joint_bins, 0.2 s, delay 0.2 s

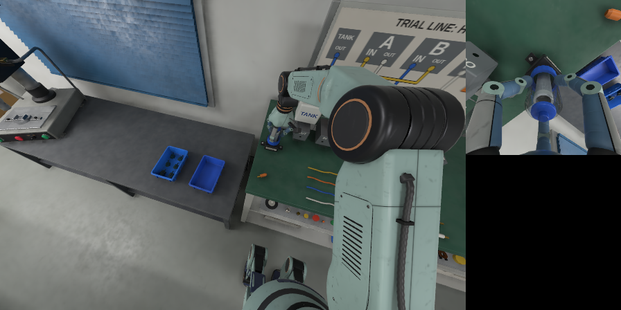R joints -19 37 74 -5 59 -85, 548 193 87, 1 -1 -100, -29 96 -1, 43, tips 0 -29 146, 26 14 146, -26 16 146. Torso joints 192. Base. Camera 44 231 647, 51 17 -84, 31 -95 0

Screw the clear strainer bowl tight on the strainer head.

128 127 130 126 126 211 50 128 128 128 128 128 128 128 128 128 128 128 128 128
